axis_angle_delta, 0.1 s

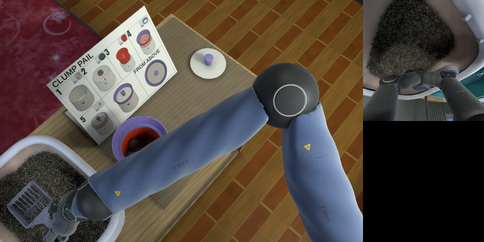R 774 165 157, 30 41 -86, -69 72 10, 0, tips 0 -3 165, 15 -26 117, -15 32 178. Base. Camera 445 -27 1173, 30 -26 -92, -65 -76 0

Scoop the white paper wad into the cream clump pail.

position: 0.7 -3.9 -0.2; rotation: 0.20 -0.96 -0.20 2.5; thumb: 0.0 0.6 -0.3; index: 0.0 0.0 0.0; middle: 0.0 -1.6 -0.5
base: 0.0 0.1 0.0
